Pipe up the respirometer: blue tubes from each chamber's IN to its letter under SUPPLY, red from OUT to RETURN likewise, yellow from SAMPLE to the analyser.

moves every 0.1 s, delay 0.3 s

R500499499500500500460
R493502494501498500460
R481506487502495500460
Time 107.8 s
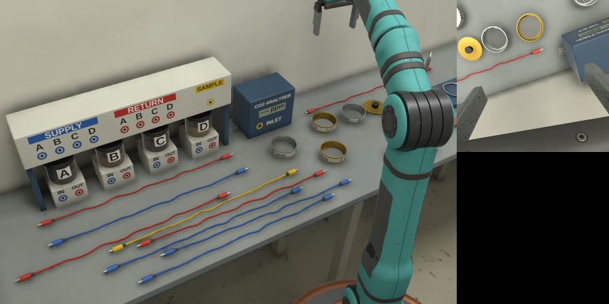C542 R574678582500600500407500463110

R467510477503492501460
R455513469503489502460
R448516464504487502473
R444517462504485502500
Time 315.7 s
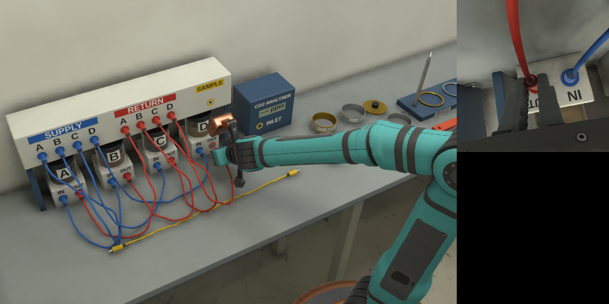C542 R490756535461560569413499451012

hold
R499499502
R498499505500500499500
R496499508
R496499508
R496498508
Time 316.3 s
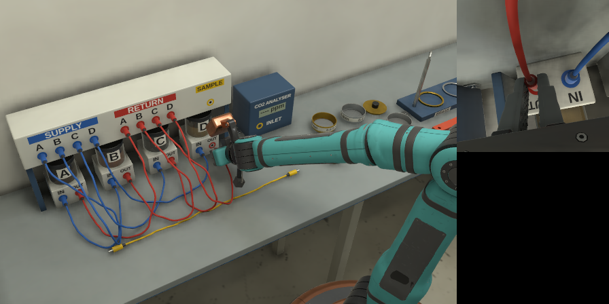C542 R490756536461560570413499451012

R496498508
hold
R498499505
hold
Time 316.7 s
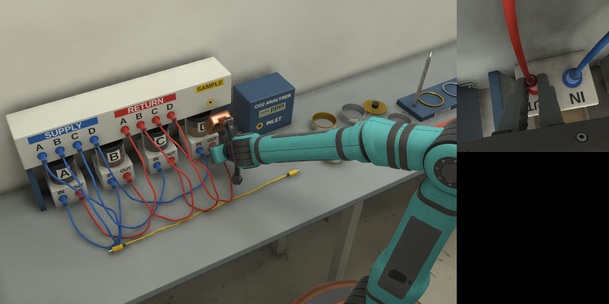C542 R488756538461561569413500451012

hold
R498499506501500501500
R496499509502500501500
R495499512
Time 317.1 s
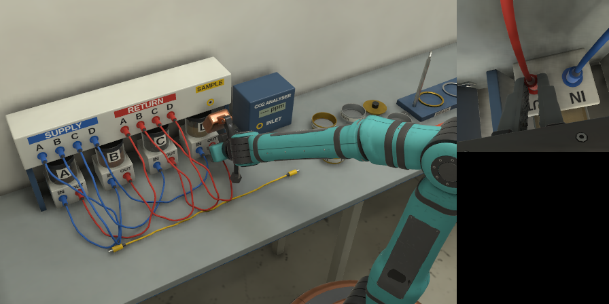C542 R488756539461561569413500451012

R494500514503500501500
hold
hold
hold
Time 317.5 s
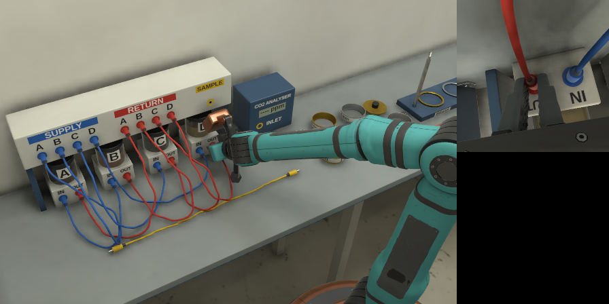C542 R487756540461561569413500451012

hold
R498499505501500501500
R500499501500500500500
R501499498
R502499497
hold
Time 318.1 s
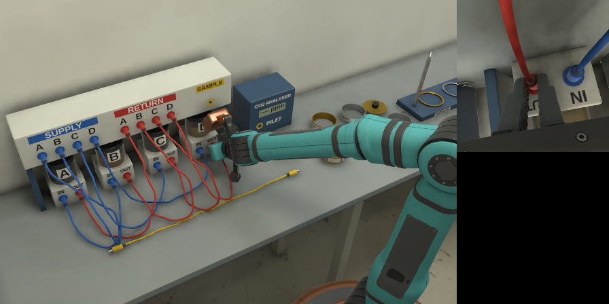C542 R487756541461560569413500451012

hold
hold
R502499498500501500510
R501499499500501500509
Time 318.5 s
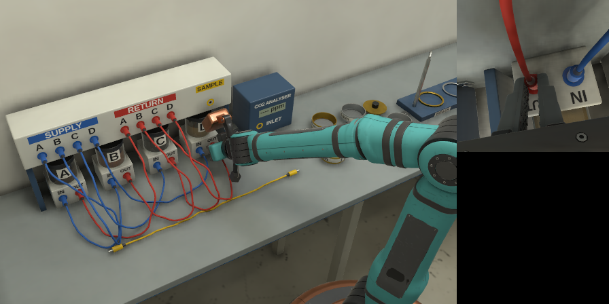C542 R487756541461560569413500451012

R502499498
R502498497
R507493488
R512488478
R519483470499502500500
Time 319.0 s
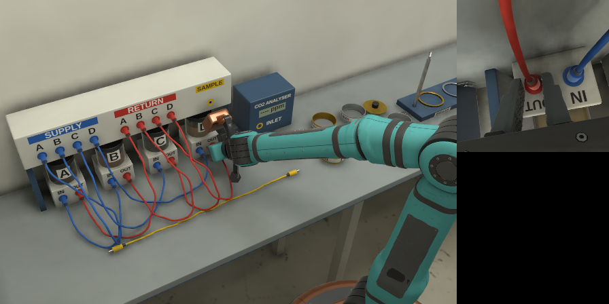C542 R487756540461560570413500451021

R523482467498506500500
R526485472497512499500
R527490478496517498500
R526494485495520498500
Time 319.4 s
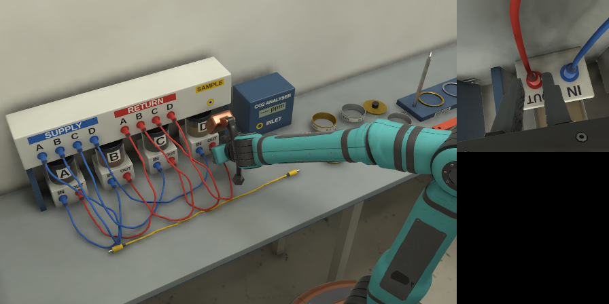C542 R490753534462560570412500452021

R524497490494522498500
R523498493494523498500
R522499494494523498500
R522499494494523499500
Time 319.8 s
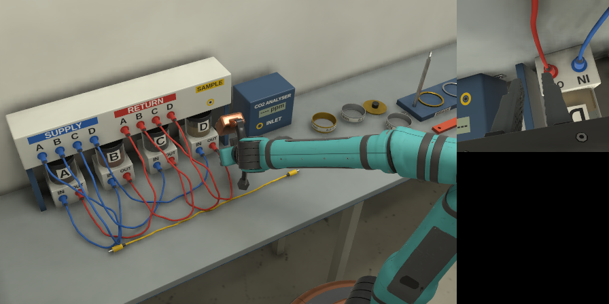C542 R499749526474564573406500467021

R523499494494523500500
R523499494494524500500
R523498494494524500500
R523498493494523500500
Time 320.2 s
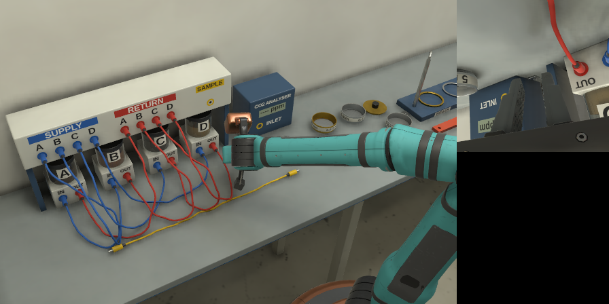C542 R507749524495569572400500493021

R523498493494523501500
R523498493495523502500
R523499494495523502500
R523499493495523502500
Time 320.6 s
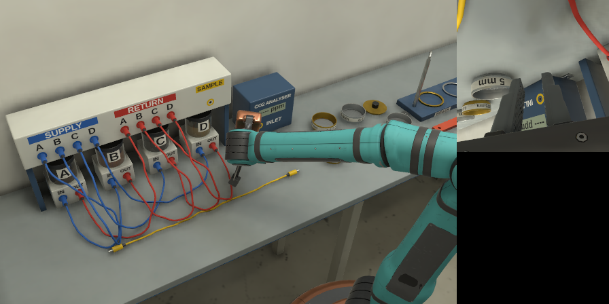C542 R514749522513574566402500520021

R523499493494523502500
R523498493495523503500
R523499493495523503500
R523499492496523504500
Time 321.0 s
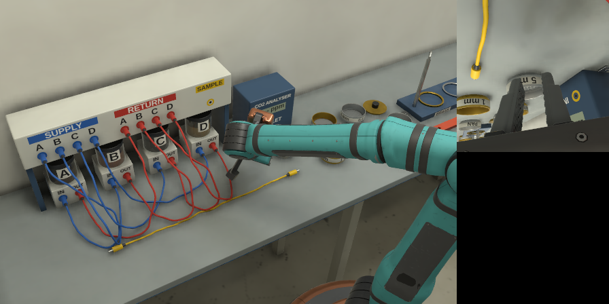C542 R522749520528579555411499546021

R523499492496523504500
R521498492496521504500
R519498493496519503500
R514499495497515502500
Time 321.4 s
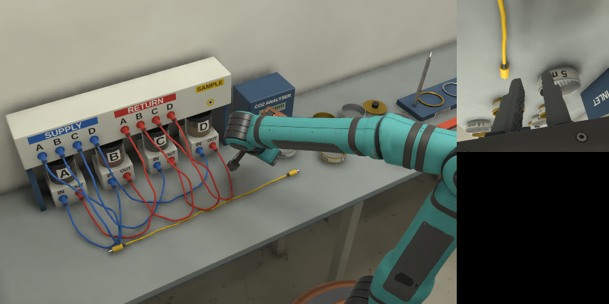C542 R530749518538583541427500568021

R510499496499510502500
R506499498500505501500
hold
R501499499500501500500
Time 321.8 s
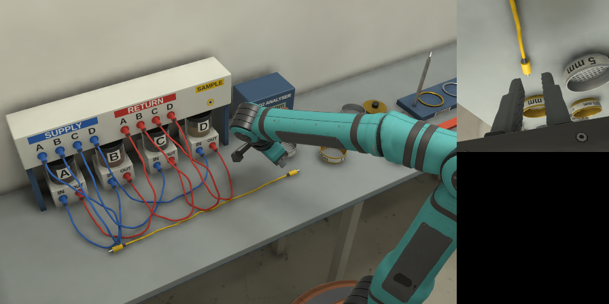C542 R536749516542586528444500583021

hold
hold
hold
R505504501503500495500
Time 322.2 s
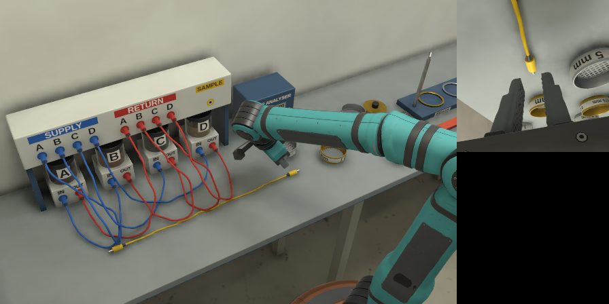C542 R538749516543587526448500585021

R509509503506501489500
R513515505509502483500
R515517506510502481500
R515517506510502481500
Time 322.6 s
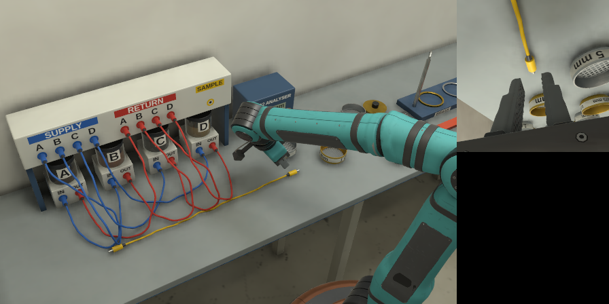C542 R538750516545585527448500586021

R513516505510501483500
R511516504508501487500
R509516503505501491500
R508515503503501495500
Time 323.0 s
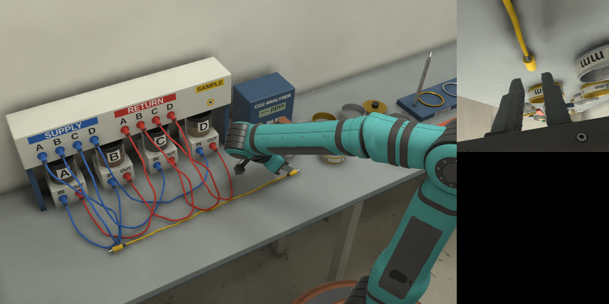C542 R543756518562570535451501587021

R506513502
R504509501
hold
hold
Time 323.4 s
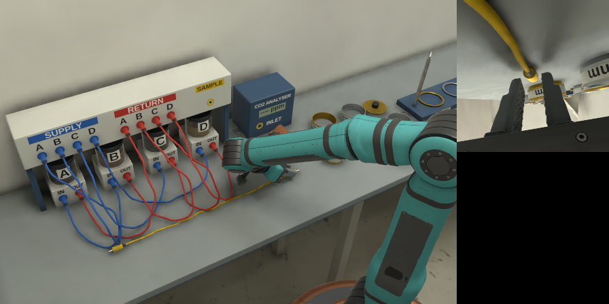C542 R546761520570561539451500587021

R501499499500500500479
hold
hold
hold
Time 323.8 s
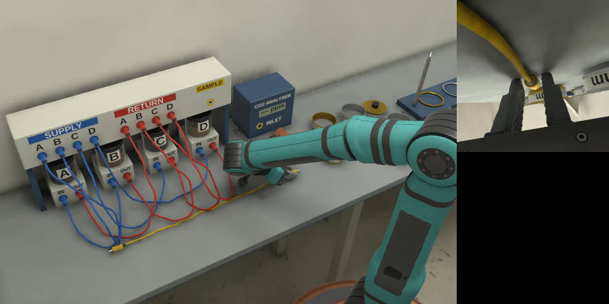C542 R546763520570560539451500587021

hold
hold
R504488493
R509476486500499500500
R515462478500495500500
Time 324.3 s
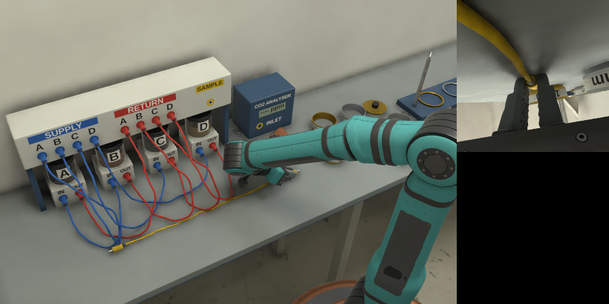C542 R546763520570560539451500587011

R520455474500491500500
R524452472500485500500
R526451472500481500500
R528452472500478500500
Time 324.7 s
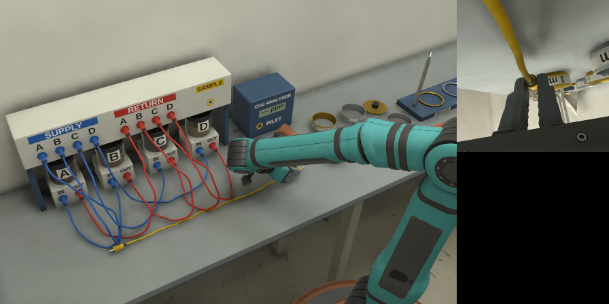C542 R549755515569560541449500586011

R528452472500476500500
R528453473500476500500
R527454475500476500500
R523457483500476500500
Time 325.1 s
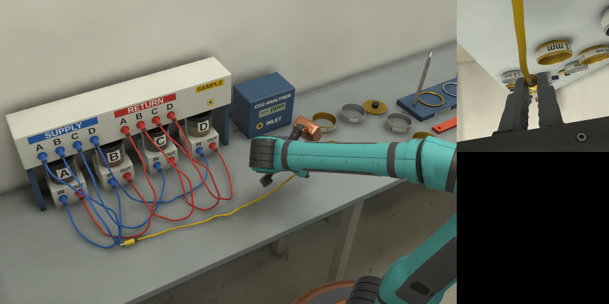C542 R558739506558560555431501572011

R519461492500476500500
R512467507500476500500
R506472519500476500500
R499480530501478500500
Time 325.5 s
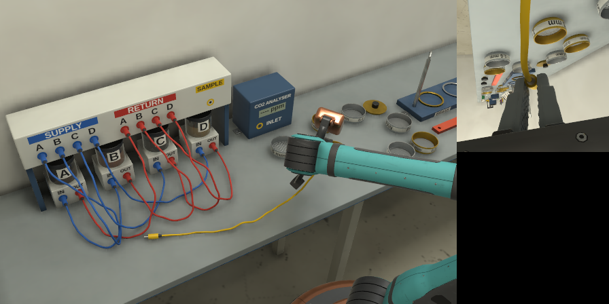C542 R567723498540561569413501550011

R495486537501480501500
R492492542501482501500
R489495546501482501500
R486498549501482501500
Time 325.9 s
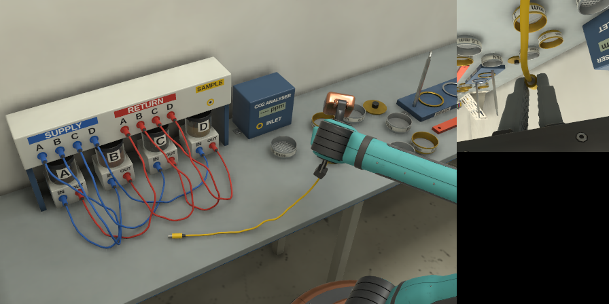C542 R569715505520561576403501525011

R483503551501481502500
R478509554501480504500
R473517553500479507500
R469524548500480509500
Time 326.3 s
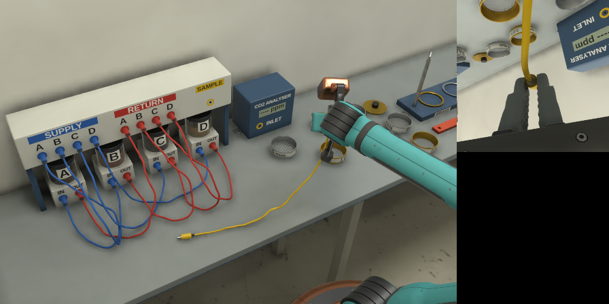C542 R565713520503561579400500504011

R467529541499481510500
R467534531499484511500
R467537524497486511500
R467540518497488512500
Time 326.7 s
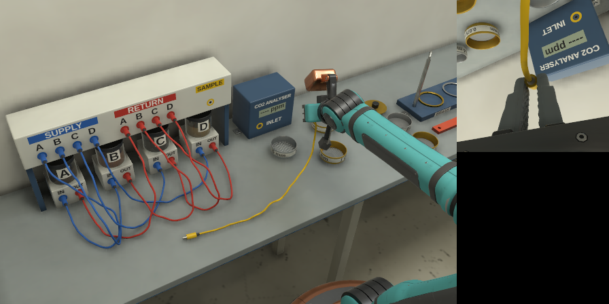C542 R556719537480561577402493480011

R467540515496489511500
R468541512496489511500
R469539512496490510500
R470538514496492509500
